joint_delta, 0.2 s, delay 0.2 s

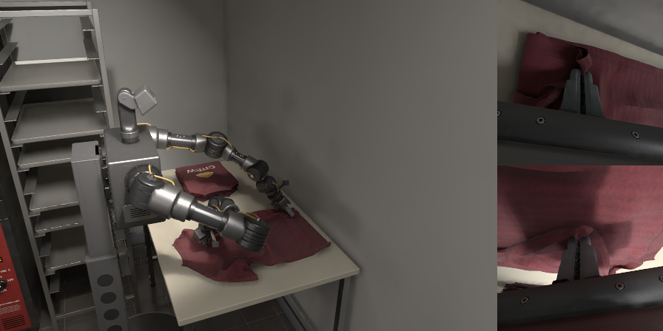R joints 68 29 -100 135 -57 -34 70, 307 -59 31, 2 47 -88, -94 -30 -18, 3. L joints 81 0 -116 49 -34 -14 -32, 758 30 27, 59 -18 -79, 2 -97 24, 3. Torso joints 760. Base. Camera -16 -1478 1079, 31 85 -43, 94 -34 1

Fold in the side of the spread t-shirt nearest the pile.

R516498491505505506507527 L507501497507497501507527 B500500500
